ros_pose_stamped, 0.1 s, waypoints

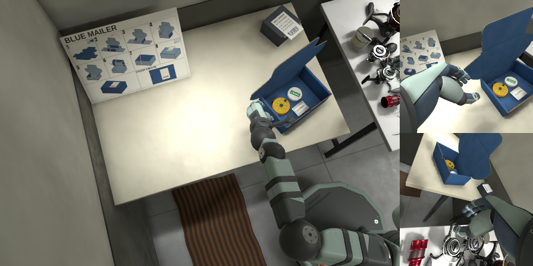R 442 -331 163, -7 9 -99, 85 53 -1, 35, tips 12 16 104, 18 63 105, 3 63 105, -11 64 102. L 599 189 232, -7 -56 -83, -100 3 6, 35, tips 13 -15 105, 18 -63 105, 4 -63 105, -10 -64 102. Base. Camera 413 586 1291, 23 -16 -96, -59 -81 -1
right_pose: {position: {x: 0.4419, y: -0.3308, z: 0.1629}, orientation: {x: -0.482, y: -0.874, z: -0.022, w: 0.053}}
right_gripper: {position: 0.0345}
right_thumb: {thumb_x: 0.0123, thumb_y: 0.0160, thumb_z: 0.1043}
right_index: {index_x: 0.0177, index_y: 0.0630, index_z: 0.1053}
right_middle: {middle_x: 0.0029, middle_y: 0.0633, middle_z: 0.1050}
right_ring: {ring_x: -0.0107, ring_y: 0.0636, ring_z: 0.1021}
left_pose: {position: {x: 0.5993, y: 0.1885, z: 0.2321}, orientation: {x: 0.671, y: -0.680, z: 0.182, w: 0.232}}
left_gripper: {position: 0.0352}
left_thumb: {thumb_x: 0.0127, thumb_y: -0.0153, thumb_z: 0.1047}
left_index: {index_x: 0.0175, index_y: -0.0633, index_z: 0.1052}
left_middle: {middle_x: 0.0037, middle_y: -0.0628, middle_z: 0.1048}
left_ring: {ring_x: -0.0104, ring_y: -0.0640, ring_z: 0.1023}
base: {forward: 0.0000, left: 0.0000, turn_left: 0.000}

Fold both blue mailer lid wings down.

right_pose: {position: {x: 0.5233, y: -0.2879, z: 0.1911}, orientation: {x: -0.555, y: -0.820, z: -0.064, w: 0.122}}
right_gripper: {position: 0.0347}
right_thumb: {thumb_x: 0.0126, thumb_y: 0.0166, thumb_z: 0.1043}
right_index: {index_x: 0.0177, index_y: 0.0621, index_z: 0.1053}
right_middle: {middle_x: 0.0029, middle_y: 0.0625, middle_z: 0.1049}
right_ring: {ring_x: -0.0106, ring_y: 0.0628, ring_z: 0.1021}
left_pose: {position: {x: 0.6761, y: 0.1969, z: 0.2436}, orientation: {x: 0.668, y: -0.683, z: 0.184, w: 0.232}}
left_thumb: {thumb_x: 0.0126, thumb_y: -0.0150, thumb_z: 0.1047}
left_index: {index_x: 0.0175, index_y: -0.0627, index_z: 0.1051}
left_middle: {middle_x: 0.0037, middle_y: -0.0623, middle_z: 0.1049}
left_ring: {ring_x: -0.0104, ring_y: -0.0632, ring_z: 0.1023}
base: {forward: 0.0002, left: 0.0002, turn_left: 0.000}
